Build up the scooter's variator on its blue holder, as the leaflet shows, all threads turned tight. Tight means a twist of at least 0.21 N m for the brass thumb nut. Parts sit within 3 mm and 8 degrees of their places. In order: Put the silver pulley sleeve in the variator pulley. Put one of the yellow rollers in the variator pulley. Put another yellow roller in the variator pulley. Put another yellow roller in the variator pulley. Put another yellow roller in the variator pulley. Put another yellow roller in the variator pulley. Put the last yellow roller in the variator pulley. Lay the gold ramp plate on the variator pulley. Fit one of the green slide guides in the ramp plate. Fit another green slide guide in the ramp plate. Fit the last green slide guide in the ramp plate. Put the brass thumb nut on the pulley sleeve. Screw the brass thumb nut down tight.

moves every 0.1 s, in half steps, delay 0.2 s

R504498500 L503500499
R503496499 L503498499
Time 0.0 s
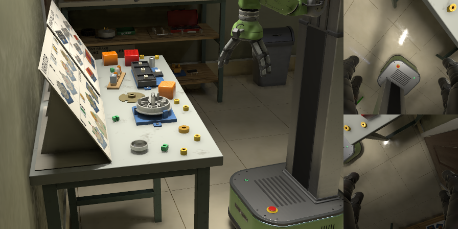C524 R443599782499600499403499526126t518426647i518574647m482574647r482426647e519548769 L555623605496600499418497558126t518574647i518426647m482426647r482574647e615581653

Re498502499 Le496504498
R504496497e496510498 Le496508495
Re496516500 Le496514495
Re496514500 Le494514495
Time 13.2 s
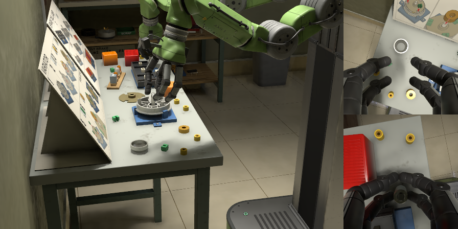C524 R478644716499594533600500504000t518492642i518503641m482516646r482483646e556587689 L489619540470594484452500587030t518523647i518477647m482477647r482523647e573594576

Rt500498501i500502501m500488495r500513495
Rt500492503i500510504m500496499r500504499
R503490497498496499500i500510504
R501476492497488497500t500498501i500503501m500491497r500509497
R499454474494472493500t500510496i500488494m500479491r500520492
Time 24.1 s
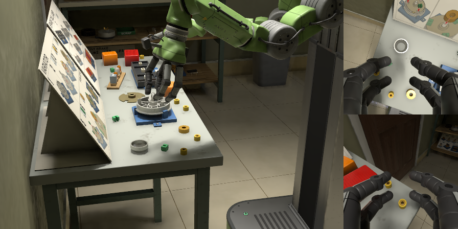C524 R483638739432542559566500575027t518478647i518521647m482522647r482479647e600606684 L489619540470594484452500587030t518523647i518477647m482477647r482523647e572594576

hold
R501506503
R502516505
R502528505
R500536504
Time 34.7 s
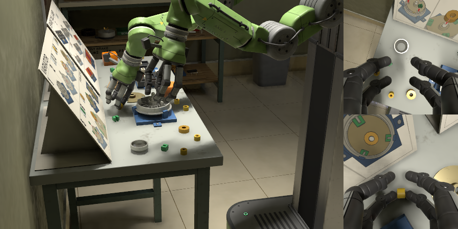C524 R453650604463592513534500594013t518485646i518515647m482515647r482486646e535578644 L489619540470594484452500588030t518523647i518477647m482477647r482523647e573594576

Rt500516492i500478488m500474486r500527486
Rt500507496i500489495m500479490r500521490
Rt500499500i500499500m500488496r500512496
Rt500493502i500508503m500497499r500503499
Ri500508503m500497499
R503494503
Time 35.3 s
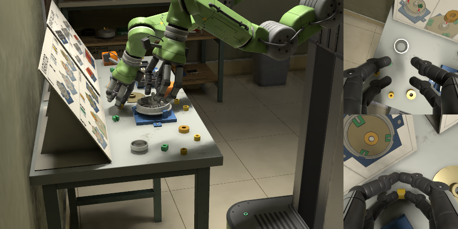C524 R453650604463592513534500594000t518492643i518504642m482513646r482488646e535578644 L489619540470594484452500587030t518523647i518477647m482477647r482523647e573594576

R503486503t500504499i500496499m500489496r500511496
R503482503t500512495i500484492m500479490r500521490
Rt500518491i500475486m500470483r500530483
Rt500513494i500482490m500473485r500527485
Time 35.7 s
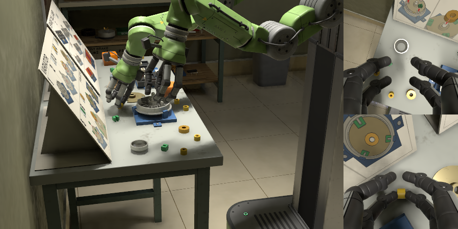C524 R453649604463592513534500594007t518487645i518510644m482514646r482488646e536578644 L489619540470594484452500587030t518523647i518477647m482477647r482523647e573594576

Rt500505498i500493497m500481492r500518492
Rt500498501i500503502m500491497r500509497
R502498501t500493502i500509503m500497499r500503499
Ri500508503
Rt500498501i500503501m500494498r500506498
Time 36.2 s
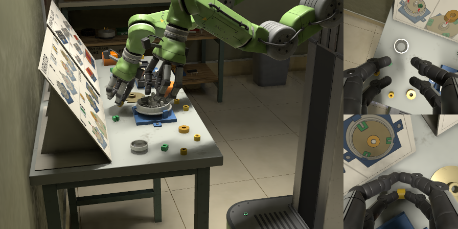C524 R453648604463592513534500594000t518492643i518504642m482513646r482488646e536578645 L489619540470594484452500588030t518523647i518477647m482477647r482523647e573594576

Rt500506498i500492497m500486494r500514494
R506490500502494501500t500514494i500480490m500475488r500524488
R511478493503482499500t500516492i500478488m500471485r500528484
R526460478508458497500t500508496i500488494m500477489r500523488
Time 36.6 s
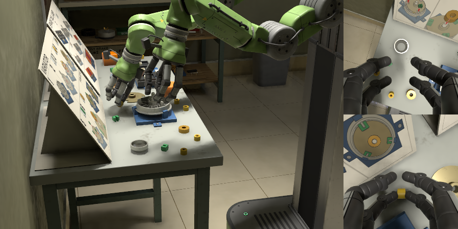C524 R453648604463592513534500594004t518488645i518508644m482514646r482488646e536578644 L489619540470594484452500587030t518523647i518477647m482477647r482523647e573594576

R548444458513430494500t500501499i500498499m500487494r500514494
R569438441515410495500t500494502i500508503m500497499r500503499
R586446430517400496500t500494502i500509503
R586468432516406497500
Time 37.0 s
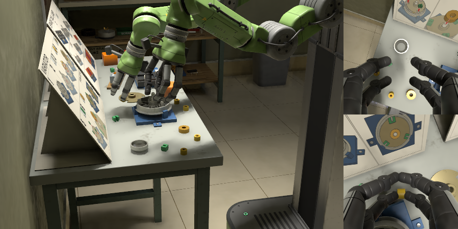C524 R458641599462592507507495600000t518492643i518503642m482513646r482488646e540579645 L489619540470594484452500588030t518523647i518477647m482477647r482523647e573594576

R573496442515422501500t500504498i500495498m500488495r500512495
R551518462508446501500t500513495i500483492m500478490r500522489
R526524482504472501500t500519491i500474485m500469483r500531482
R510518495500490500500t500514493i500481488r500530483
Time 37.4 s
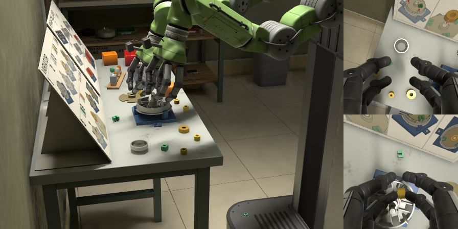C524 R474634585463592493446484583007t518487645i518510644m482514646r482488646e550580646 L490619540470594484452500587030t518523647i518477647m482477647r482523647e573594576

Rt500506497i500490495m500478490r500522489
Rt500499500i500499500m500488495r500512495
Rt500492502i500509503m500497499r500503499
Rt500493502i500509503m500497499
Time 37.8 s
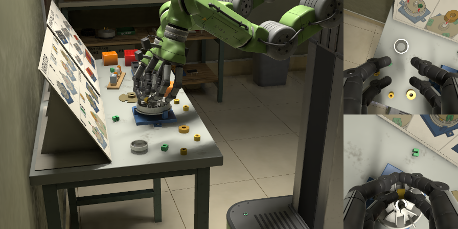C524 R477638582463593490436482575000t518493643i518503641m482512645r482488646e552582646 L489619540470594484452500588030t518523647i518477647m482477647r482523647e572594576

Rt500498501i500504502m500493498r500507498
Rt500509497i500489495m500482492r500518492
R499500502t500518492i500476487m500471484r500529484
Rt500519490i500474484m500467480r500533480
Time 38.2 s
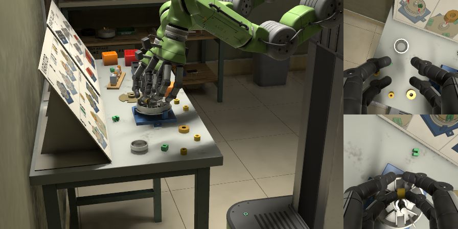C524 R477638582463593490436483575009t518486645i518511644m482514646r482487646e552582646 L489619540470594484452500587030t518523647i518477647m482477647r482523647e573594576

Rt500511494i500484491m500472485r500528484
R501498503t500504498i500494497m500481492r500519491
Rt500497501i500504502m500491497r500509497
Rt500492502i500510504m500497499r500503499
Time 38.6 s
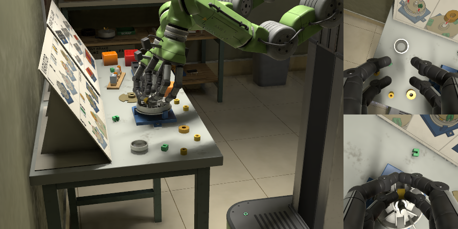C524 R477638582463593490436483575000t518492643i518503641m482512645r482489646e552582646 L489619540470594484452500587030t518523647i518477647m482477647r482523647e573594576

R499502502t500493502
R498506499502498501500t500498501i500502501m500493497r500508497
R501508498t500509497i500488494m500482492r500518492
R505508498t500519491i500475486m500470484r500530483
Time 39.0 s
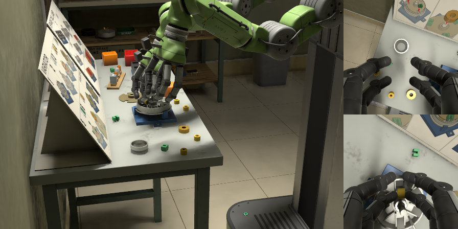C524 R477639582463593490436483575010t518485645i518511645m482514646r482487646e551582646 L489619540470594484452500587030t518523647i518477647m482477647r482523647e573594576

R507508498t500520490i500474484m500466480r500534479
R504504501498500499500t500512494i500484491m500471484r500529483
R497502507488500491500t500505498i500493497m500480491r500520490
R494502511480500484500t500498501i500503502m500489496r500510496
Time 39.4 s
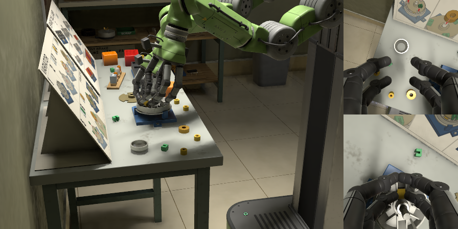C524 R477640581463593491435482574000t518492643i518502641m482513645r482489645e551582645 L489619540470594484452500588030t518523647i518477647m482477647r482523647e573594576

R496502509484500485500t500492502i500510504m500497499r500503499
Rt500493502
Rt500498500i500503501m500493497r500508497
Rt500509497i500489495m500482492r500518492
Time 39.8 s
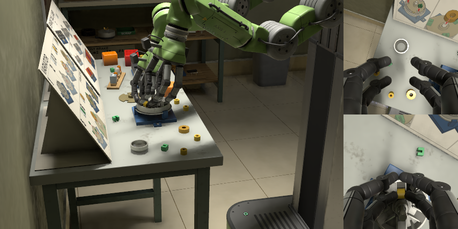C524 R476641582471594482434494575004t518487644i518508644m482514646r482487646e549583648 L489619540470594484452500588030t518523647i518477647m482477647r482523647e572594576

Rt500518492i500476487m500471485r500529484
R501498503t500520490i500473484m500466480r500534479
Rt500512494i500483490m500471484r500529483
Rt500508495i500488493m500475487r500525486
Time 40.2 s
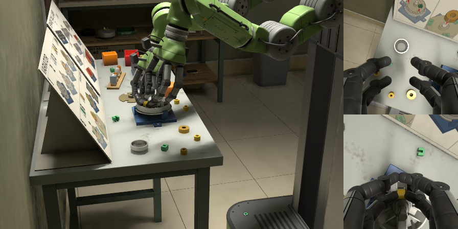C524 R476641582471594482434495575000t518492643i518503641m482512645r482489646e549583648 L489619540470594484452500587030t518523647i518477647m482477647r482523647e573594576

Rt500502498i500496498m500482492r500518492e499480502
Rt500493502i500509503m500495498r500504498e499480502
Rt500488504i500517506m500504501r500495501
Ri500517506m500505501r500494501
Rt500494502i500510503m500505501r500495501
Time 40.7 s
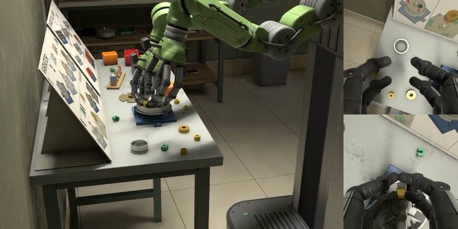C524 R476641582471594481434495575002t518488644i518506642m482513646r482487646e549581648 L489619540470594484452500588030t518523647i518477647m482477647r482523647e573594576

Rt500499500m500503500r500497500
Rt500501500m500501500r500499500
Ri500499500
Rr500501500
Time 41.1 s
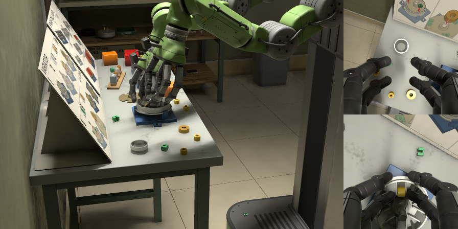C524 R476641582471594481434495575023t518480646i518519647m482517646r482482647e549581648 L489619540470594484452500587030t518523647i518477647m482477647r482523647e573594576

Rt500501500
R501494503i500499500
R501486503
R503472510498502499500t500501501i500499500
R502456522498506499500t500501500m500500501
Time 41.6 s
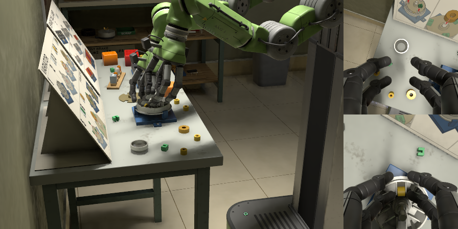C524 R476641582471594482434495575020t518482646i518518647m482517646r482483647e549581648 L489619540470594484452500587030t518523647i518477647m482477647r482523647e573594576

R503446548498512499500t500495500i500505500m500506500r500494500
R507442578498518499500
R509448602499520497500
R509460612501522498500m500502500
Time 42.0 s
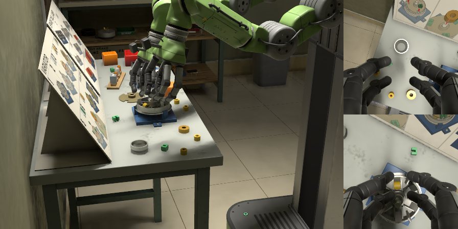C524 R476633586470594482438496578021t518482647i518518647m482518647r482482647e551580652 L489619540470594484452500588030t518523647i518477647m482477647r482523647e573594576

R510472615501524498500
R510480615499524497500
R509484619499524497500
R510488626500524496500
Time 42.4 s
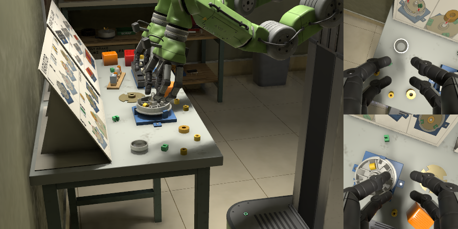C524 R478624608468594485450497587029t518477646i518523647m482523646r482477647e558582664 L489619540470594484452500588030t518523647i518477647m482477647r482523647e572594576

R510492626501524498500
R510496615501522498500e534516541
R509500595501518498500e523522530 Le500496500
R507502567501514498500
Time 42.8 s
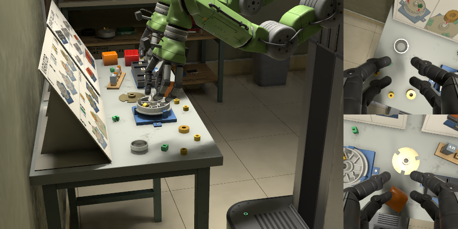C524 R480621632467594488465500594030t518477646i518523647m482523646r482477647e566584675 L489619540470594484452500588030t518523647i518477647m482477647r482523647e572594576

R505502538
R504502517
R502500505500502500500
R501500503500502500500
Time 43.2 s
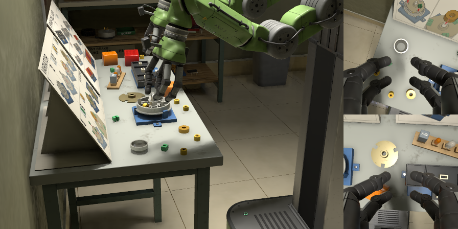C524 R481621647467594491474500597030t518477646i518523647m482523646r482477647e570588680 L489619540470594484452500588030t518523647i518477647m482477647r482523647e573593576

hold
B500496501
R502498501 B500484502
B500469503
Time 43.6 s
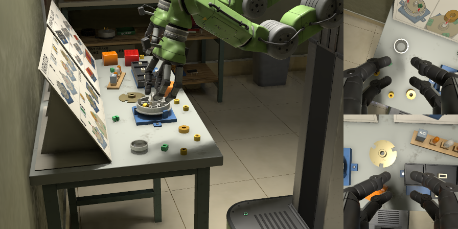C524 R481622647467594491475500597030t518477646i518523647m482523646r482477647e570588680 L489619540470594484452500588030t518523647i518477647m482477647r482523647e573593576

B501459504
B501458504
B500467503
B500482501
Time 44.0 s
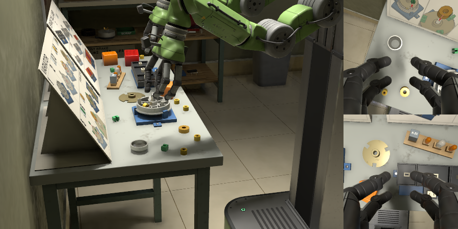C524 R479621655467594492474499597030t518477646i518523647m482523646r482477647e568588690 L488620548470594484451499587030t518523647i518477647m482477647r482523647e571593587

hold
hold
hold
hold
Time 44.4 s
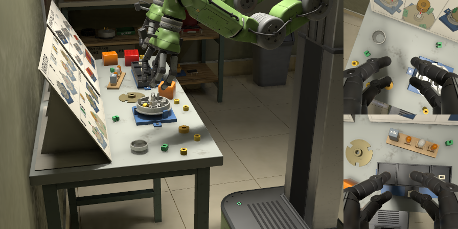C524 R477622667467594490474501596030t518477646i518523647m482523646r482477647e566588699 L486618560471594482451501587030t518523647i518477647m482477647r482523647e570593595

hold
hold
hold
hold
